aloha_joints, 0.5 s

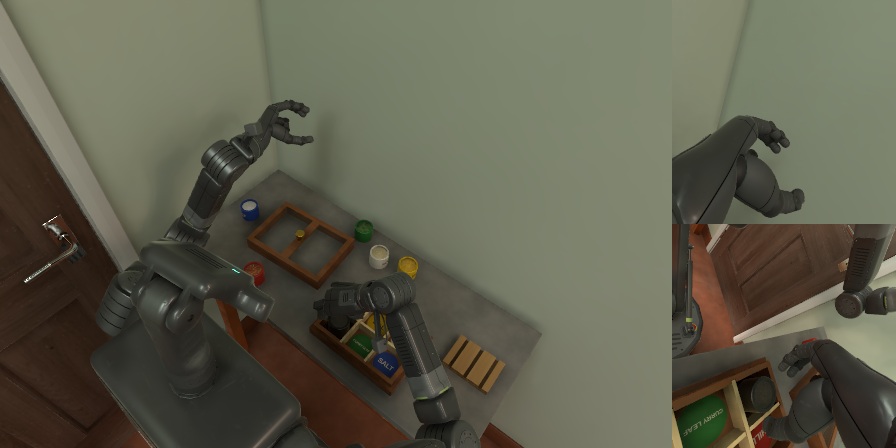R joints 52 21 -50 110 79 -86 -60, 371 27 101, 25 18 -95, -58 81 0, 61, tips 15 9 124, 24 84 125, 6 84 126, -10 41 60, -22 40 54. L joints 49 36 -4 127 18 -85 84, 544 294 415, 82 -42 -40, -56 -76 -35, 57, tips 15 -13 124, 24 -84 126, 6 -85 125, -10 -40 66, -21 -39 59. Torso joints 257. Camera -45 -315 1072, 49 42 -76, 66 -75 1
[0.854, 0.628, -0.073, 2.220, 0.316, -1.479, 1.467, 0.59, 0.015, -0.013, 0.124, 0.024, -0.084, 0.126, 0.006, -0.085, 0.125, -0.010, -0.040, 0.066, -0.021, -0.039, 0.059, 0.901, 0.359, -0.873, 1.923, 1.379, -1.499, -1.054, 0.63, 0.015, 0.009, 0.124, 0.024, 0.084, 0.125, 0.006, 0.084, 0.126, -0.010, 0.041, 0.060, -0.022, 0.040, 0.054, 0.257]

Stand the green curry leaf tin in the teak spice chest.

[0.796, 0.743, -0.151, 2.113, 0.531, -1.245, 1.173, 0.63, 0.015, -0.009, 0.124, 0.024, -0.085, 0.126, 0.007, -0.085, 0.125, -0.010, -0.040, 0.066, -0.021, -0.039, 0.060, 0.830, 0.638, -0.696, 2.139, 1.581, -1.556, -1.084, 0.64, 0.015, 0.008, 0.124, 0.024, 0.085, 0.125, 0.006, 0.085, 0.126, -0.010, 0.040, 0.066, -0.022, 0.040, 0.057, 0.256]
